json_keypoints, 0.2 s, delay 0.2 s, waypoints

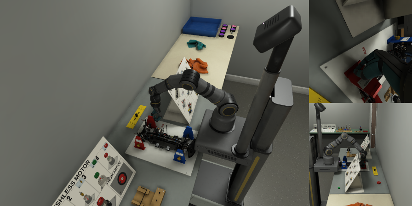R 494 52 49, 48 42 -77, -85 1 -52, 0, tips 15 31 103, 15 41 101, 5 36 60. Base. Camera 68 870 1066, 32 -66 -68, -92 -39 -6
{"arm": {"points": [436.5, 1.3, 141.1, 502.1, 52.0, 53.7, 485.0, 52.2, 43.3], "thumb": [15.3, 31.5, 102.8], "index": [15.4, 40.6, 100.8], "middle": [5.2, 36.3, 59.9]}, "base": [0.0, 0.0, 0.000]}

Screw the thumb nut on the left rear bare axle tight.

{"arm": {"points": [496.6, 8.0, 155.9, 506.7, 59.5, 47.5, 485.9, 59.5, 47.6], "thumb": [14.6, 43.8, 98.8], "index": [15.2, 37.0, 99.9], "middle": [5.2, 36.3, 55.5]}, "base": [0.4, 0.6, 0.000]}
